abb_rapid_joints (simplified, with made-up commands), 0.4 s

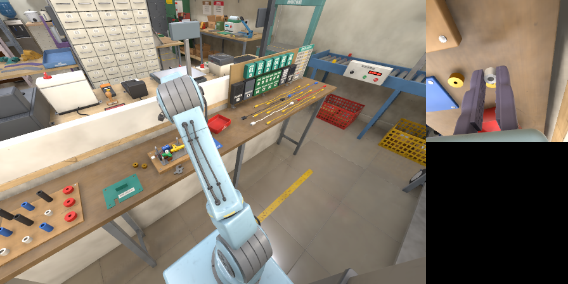R joints 0 39 -21 81 -7 75 46, 626 -123 48, -1 -1 -100, 100 2 -1, 13. Torso joints 367. Base. Camera 8 135 541, 60 -44 -67, -59 -81 0
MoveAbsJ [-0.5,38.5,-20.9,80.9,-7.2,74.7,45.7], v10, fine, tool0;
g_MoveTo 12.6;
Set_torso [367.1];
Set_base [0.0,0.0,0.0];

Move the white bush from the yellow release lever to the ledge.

MoveAbsJ [0.8,42.1,-20.2,80.6,-4.5,70.4,46.0], v100, fine, tool0;
g_MoveTo 0.0;
Set_base [0.0,0.2,0.0];
